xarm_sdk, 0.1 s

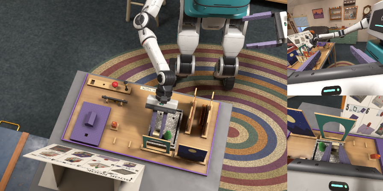R 756 -280 65, 65 -12 -75, -18 -98 0, 28. L 364 82 296, 6 -98 -21, -99 -8 7, 128. Base. Camera 1368 -264 1550, -47 -5 -88, -7 100 -2
right.set_servo_cartesian([755.9, -280.1, 64.7, 179.7, -41.7, -10.3])
right.set_gripper_position(183)
left.set_servo_cartesian([364.0, 81.8, 295.7, 160.7, -77.3, -66.8])
left.set_gripper_position(850)
base.move(0.0, 0.0, 0.0)

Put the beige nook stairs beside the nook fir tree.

right.set_servo_cartesian([755.2, -279.4, 57.7, 179.8, -41.6, -10.4])
right.set_gripper_position(3)
left.set_servo_cartesian([364.2, 81.8, 295.6, 160.6, -77.3, -66.6])
